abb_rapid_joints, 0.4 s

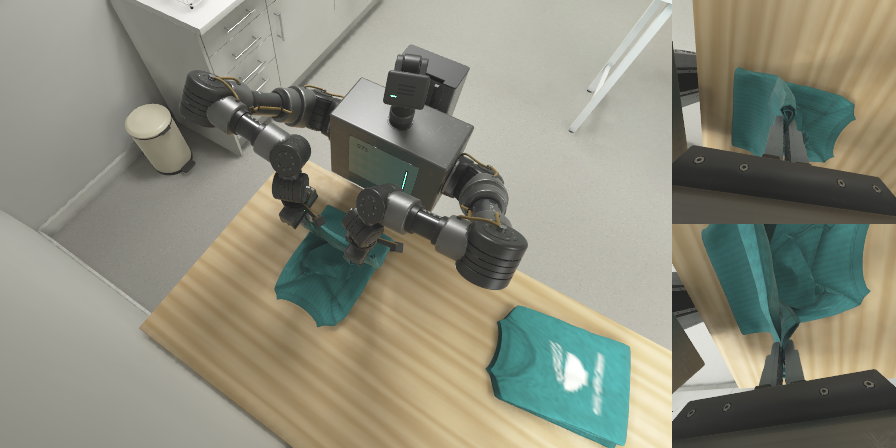R joints 130 20 -100 126 -67 38 -70, 362 -116 988, -12 0 -99, 99 0 -12, 5. L joints 128 15 -98 123 -67 38 113, 362 82 988, -12 0 -99, 99 0 -12, 5. Torso joints 599. Base. Camera 734 242 1937, -38 -26 -89, -54 84 -1
T_ROB_R: MoveAbsJ [129.7,19.8,-100.5,126.5,-66.8,38.5,-69.5], vmax, fine, tool0;
T_ROB_R: g_MoveTo 5.5;
T_ROB_L: MoveAbsJ [127.8,15.2,-97.8,123.3,-67.4,38.1,112.8], vmax, fine, tool0;
T_ROB_L: g_MoveTo 4.6;
Set_torso [598.7];
Set_base [0.0,0.0,0.0];

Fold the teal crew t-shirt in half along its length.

T_ROB_R: MoveAbsJ [123.0,18.0,-106.9,115.4,-68.1,40.3,-81.6], vmax, fine, tool0;
T_ROB_R: g_MoveTo 5.6;
T_ROB_L: MoveAbsJ [121.4,13.5,-104.6,112.2,-68.7,40.6,100.6], vmax, fine, tool0;
T_ROB_L: g_MoveTo 5.1;
Set_base [0.2,0.0,0.0];
